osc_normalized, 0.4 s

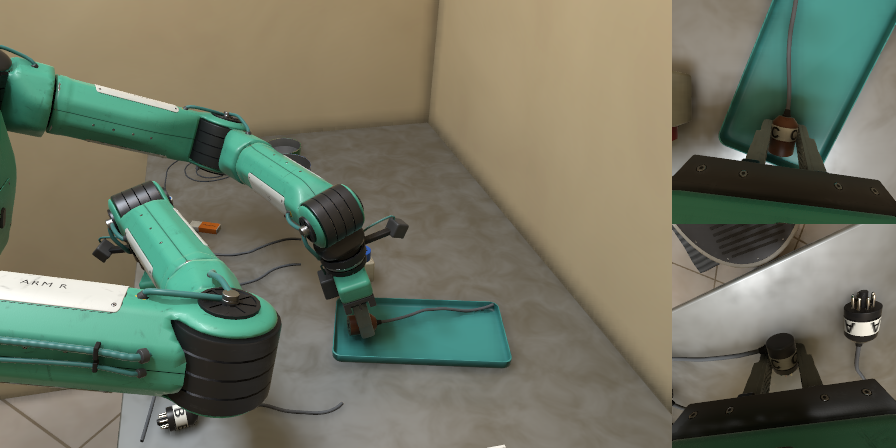R 372 68 18, 18 -2 -98, 11 99 1, 30. L 651 21 26, 24 1 -97, 8 -100 1, 31. Camera 523 -702 681, 10 84 -54, 99 -11 0

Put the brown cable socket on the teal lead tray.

[0.001, 0.003, -0.018, 0.000, 0.000, 0.000, 1.00, 0.000, 0.002, -0.016, 0.000, 0.000, 0.000, 0.62]
